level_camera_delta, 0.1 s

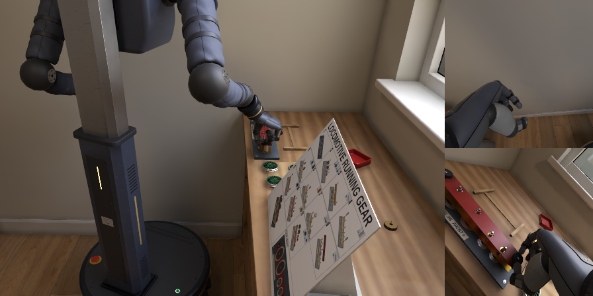R 161 607 1123, 0 100 1, 96 -1 27, 9, tips 17 29 106, 18 63 108, 7 43 70, -10 40 62, -21 40 56. L -517 669 1418, 0 100 0, 38 0 -92, 10, tips 15 -29 124, 15 -64 126, 6 -44 74, -10 -40 66, -22 -39 59. Base. Camera 1418, 0 49 87, 100 -1 0

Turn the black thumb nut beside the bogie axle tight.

R499501500500515500491t502519491i504481489m500500497r500500497l500500499 L500500500t500500500i500500499m500500499r500500500l500500500
